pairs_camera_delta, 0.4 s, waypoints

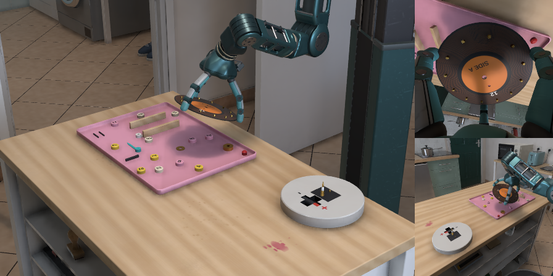R -4 -79 1816, -30 92 26, 36 37 -86, 148, tips 0 -91 148, 80 46 147, -80 46 147. Base. Camera 860, -2 -89 -45

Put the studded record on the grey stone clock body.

position x=+30 y=+30 z=-22 rotation rx=+10.7 ry=-22.3 rz=-19.1 thumb thumb_x=+0 thumb_y=+12 thumb_z=+4 index index_x=-16 index_y=-9 index_z=+6 middle middle_x=+15 middle_y=-11 middle_z=+6 | base forward=+0 left=+0 turn_left=+0.0
